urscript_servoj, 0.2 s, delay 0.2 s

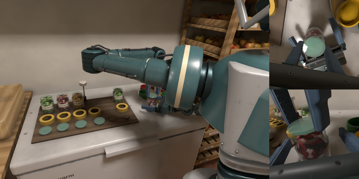R joints 56 -16 -104 64 -95 -12 -23, 340 364 47, 11 99 -10, 99 -11 0, 108. L joints 76 84 -79 127 87 -89 88, 335 342 105, 0 0 -100, 70 -71 0, 49. Torso joints 405. Base. Camera -413 219 506, 85 25 -45, 31 -95 5
servoj([0.9823, -0.2764, -1.8182, 1.1191, -1.6519, -0.2020, -0.4004]) # right
rq_move(6) # right
servoj([1.3293, 1.4587, -1.3775, 2.2246, 1.5189, -1.5465, 1.5397]) # left
rq_move(142) # left
set_torso([0.405])
set_base([0.000, 0.000, 0.0000])

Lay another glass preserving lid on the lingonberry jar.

servoj([0.9832, -0.2772, -1.8197, 1.1175, -1.6532, -0.2031, -0.3970]) # right
servoj([1.3034, 1.4556, -1.3934, 2.2181, 1.4908, -1.5150, 1.5373]) # left
rq_move(165) # left
set_base([0.000, 0.000, 0.0001])
